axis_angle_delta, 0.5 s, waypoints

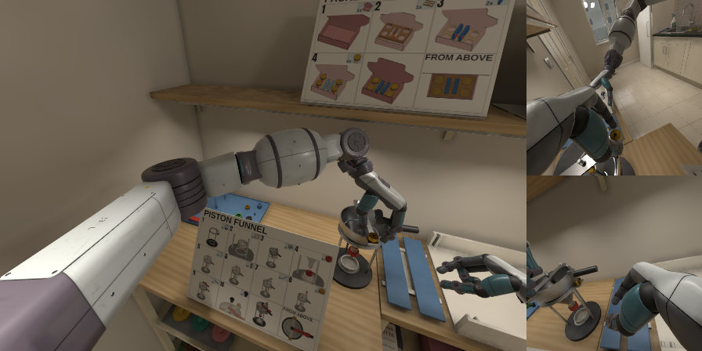R 518 -446 175, 27 71 -65, 93 -36 0, 10, tips 21 37 153, 23 80 154, 8 54 93. L 565 -253 267, -26 7 -96, 31 95 -2, 14, tips 21 -34 153, 23 -82 155, 9 -55 89. Base. Camera 139 9 695, 85 9 -52, 10 -99 0

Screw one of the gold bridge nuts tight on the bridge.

right position: 0.0 0.0 0.0; gripper: 1.0; thumb: 0.0 0.0 0.0; index: 0.0 0.0 0.0; middle: 0.0 0.0 0.0
left position: 0.1 0.2 0.1; rotation: -0.01 0.00 1.00 31.0; gripper: 1.3; thumb: 0.0 -0.1 0.0; index: 0.0 0.0 0.0; middle: 0.0 0.1 0.3
base: 0.0 0.0 0.0
